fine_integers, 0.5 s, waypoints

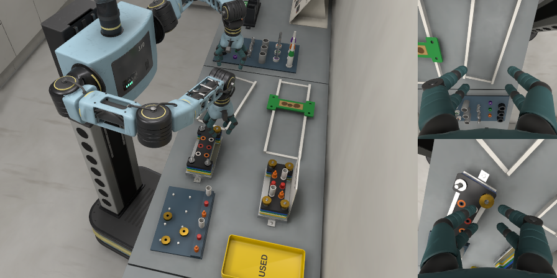R 395 74 104, 1 -1 -100, 70 71 0, 35, tips 18 -26 131, 19 26 131, -19 25 131, -19 -25 131. L 296 356 170, 0 0 -100, -96 -27 0, 67, tips 19 41 131, 19 -41 131, -19 -41 131, -19 41 131. Base. Camera 798 -768 1115, -31 58 -75, 88 47 1
39471,7380,10407,11894,28960,-112,3506,1843,-2567,13137,1857,2559,13118,-1857,2511,13114,-1857,-2515,13066,29556,35561,17048,24983,-19033,-41,6656,1856,4135,13056,1857,-4141,13088,-1857,-4121,13103,-1857,4149,13099,0,0,0

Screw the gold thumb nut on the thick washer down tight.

38937,7728,8347,11890,28962,-113,3534,1843,-2544,13100,1857,2548,13124,-1857,2516,13082,-1857,-2551,13073,29567,35555,17046,24983,-19032,-39,6760,1856,4148,13054,1857,-4267,13092,-1857,-4124,13101,-1857,4213,13090,6,-4,-4
